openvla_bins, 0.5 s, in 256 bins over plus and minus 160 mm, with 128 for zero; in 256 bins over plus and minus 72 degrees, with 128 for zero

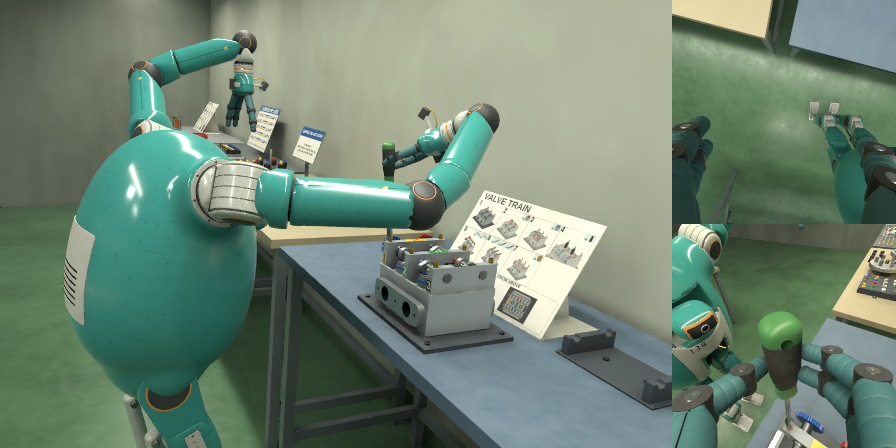R 135 -149 1354, -77 31 56, 54 -17 83, 25, tips 0 -22 145, 12 21 146, -12 19 146. L -283 -300 1714, -7 97 24, 56 24 -79, 126, tips 0 75 145, 12 -74 147, -12 -74 147. Base. Camera 1400, 7 -97 -24

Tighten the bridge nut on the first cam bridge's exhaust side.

130 130 128 128 128 128 21 128 128 128 128 128 128 128 128 128 128 128 128 128 128 128 255 128 128 128 128 128 128 128 128 128 128 128 128
